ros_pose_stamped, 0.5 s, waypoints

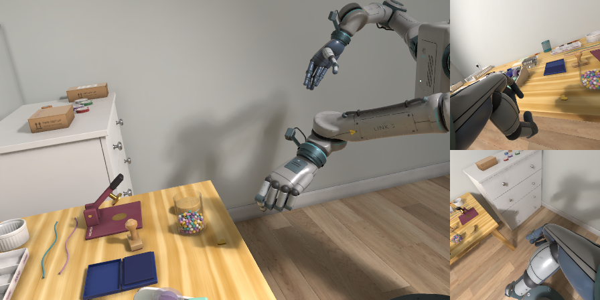R 421 -88 282, 9 71 -70, 77 -50 -40, 93, tips 15 -10 122, 21 103 119, 4 105 123, -13 105 119, -28 101 98. L 550 450 92, 37 7 -92, -49 -84 -26, 15, tips 17 -24 104, 17 -72 105, 6 -37 87, -9 -31 79, -18 -33 70. Camera 458 1170 493, 22 -92 -33, -97 -20 -11
right_pose: {position: {x: 0.4208, y: -0.0881, z: 0.2818}, orientation: {x: -0.841, y: -0.376, z: -0.203, w: 0.330}}
right_gripper: {position: 0.0931}
right_thumb: {thumb_x: 0.0148, thumb_y: -0.0097, thumb_z: 0.1220}
right_index: {index_x: 0.0213, index_y: 0.1034, index_z: 0.1191}
right_middle: {middle_x: 0.0039, middle_y: 0.1051, middle_z: 0.1229}
right_ring: {ring_x: -0.0126, ring_y: 0.1054, ring_z: 0.1195}
right_little: {little_x: -0.0284, little_y: 0.1015, little_z: 0.0984}
left_pose: {position: {x: 0.5501, y: 0.4501, z: 0.0923}, orientation: {x: -0.942, y: 0.274, z: -0.174, w: 0.086}}
left_gripper: {position: 0.0149}
left_thumb: {thumb_x: 0.0173, thumb_y: -0.0242, thumb_z: 0.1040}
left_index: {index_x: 0.0170, index_y: -0.0716, index_z: 0.1054}
left_middle: {middle_x: 0.0063, middle_y: -0.0366, middle_z: 0.0871}
left_ring: {ring_x: -0.0088, ring_y: -0.0313, ring_z: 0.0787}
left_little: {little_x: -0.0185, little_y: -0.0325, little_z: 0.0704}

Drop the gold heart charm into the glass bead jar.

right_pose: {position: {x: 0.4207, y: -0.0881, z: 0.2818}, orientation: {x: -0.841, y: -0.377, z: -0.203, w: 0.330}}
left_pose: {position: {x: 0.6414, y: 0.4392, z: 0.0335}, orientation: {x: -0.863, y: 0.503, z: -0.034, w: 0.010}}
left_gripper: {position: 0.0152}
left_thumb: {thumb_x: 0.0167, thumb_y: -0.0239, thumb_z: 0.1036}
left_index: {index_x: 0.0168, index_y: -0.0718, index_z: 0.1055}
left_middle: {middle_x: 0.0063, middle_y: -0.0364, middle_z: 0.0873}
left_ring: {ring_x: -0.0089, ring_y: -0.0318, ring_z: 0.0781}
left_little: {little_x: -0.0175, little_y: -0.0320, little_z: 0.0702}
